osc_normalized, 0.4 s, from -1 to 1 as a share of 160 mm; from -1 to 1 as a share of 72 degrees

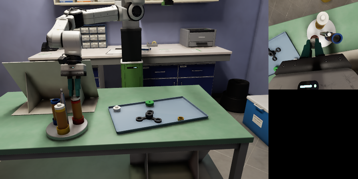R 868 -291 160, 33 -2 -95, -6 -100 0, 16. Base. Camera 1651 -84 470, -93 5 -36, 7 100 -2

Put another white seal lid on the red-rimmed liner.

[0.000, 0.002, -0.019, 0.000, 0.000, 0.000, 0.81, 0.000, 0.000, 0.000]
